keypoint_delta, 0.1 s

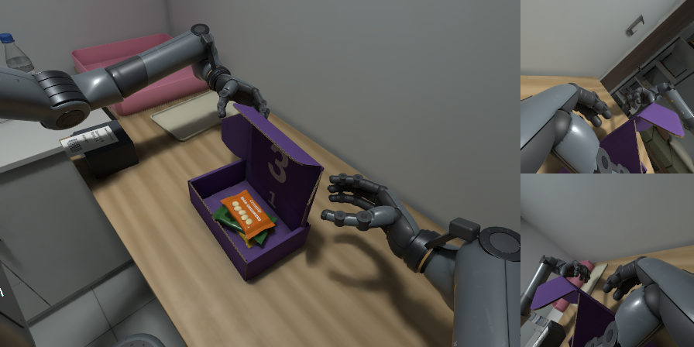R 154 367 319, -94 16 31, 33 13 93, 67, tips 17 5 124, 27 88 125, 6 89 125, -16 89 121. L -15 368 555, 0 16 -99, -99 -12 -2, 67, tips 17 -5 124, 27 -89 125, 6 -89 125, -16 -89 121. Base. Camera 551, 5 70 71, 100 -8 0

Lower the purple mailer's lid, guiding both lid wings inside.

R489500512503501504500499496t500503500i500497500m500498500r500496500 L507499488504502501495501501t500497500i500503500m500501500r500505500 B500500500
